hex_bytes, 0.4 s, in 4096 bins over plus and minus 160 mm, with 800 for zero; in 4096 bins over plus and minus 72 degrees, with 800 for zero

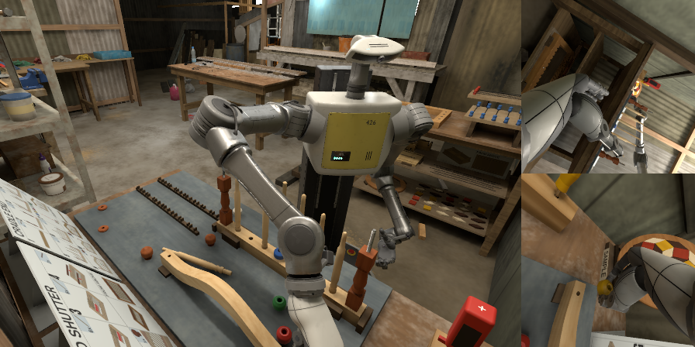R 82 524 235, -30 94 -18, 50 -1 -87, 15, tips 15 29 134, 16 73 135, 7 47 70, -11 45 62. L 489 760 799, -54 -77 -35, 17 -50 85, 104, tips 9 10 133, 25 -112 135, 6 -113 135, -11 -113 131. Base. Camera 1395, 1 49 87, 100 -2 0

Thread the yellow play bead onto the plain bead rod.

98A7CD33D766802642FE880080080080080080080080D7F380080E7F7800800800800800800000800800800800800800800800800800800800800800800
